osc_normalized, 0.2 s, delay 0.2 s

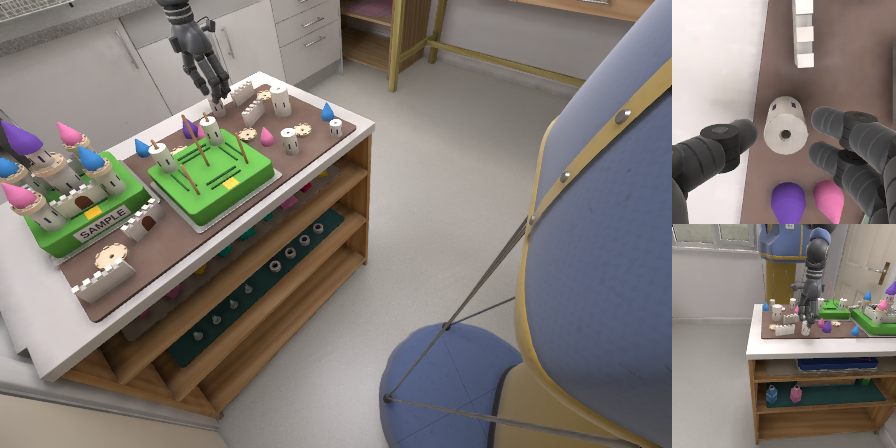R 967 -281 880, 0 0 -100, -99 16 0, 40, tips 0 -32 177, 15 30 178, -15 31 179. Camera 250 279 1305, 32 -52 -79, -89 -45 -6

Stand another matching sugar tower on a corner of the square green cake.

[0.001, 0.001, -0.022, 0.000, 0.000, 0.000, 0.47, 0.000, 0.000, 0.000, 0.000, 0.000, 0.000, 0.000, 0.000, 0.000]
